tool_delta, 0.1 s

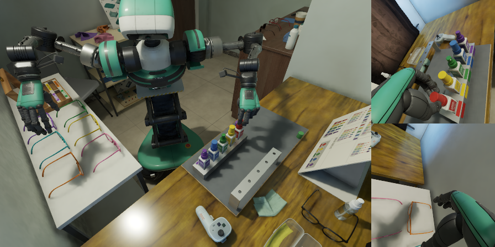R -495 429 481, 0 100 0, 21 0 -98, 96, tips 15 -12 123, 21 106 124, 4 106 125, -13 107 122, -28 104 102. L 202 559 572, -4 100 -3, 4 3 100, 14, tips 15 -32 124, 24 -61 126, 6 -61 125, -10 -43 56, -22 -42 51. Base. Camera 706, -4 70 71, 100 5 0

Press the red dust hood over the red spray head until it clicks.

R500500500t500500500 L500501506500500500486t503482495i497511496m500507497r500500500l500500500 B500500500
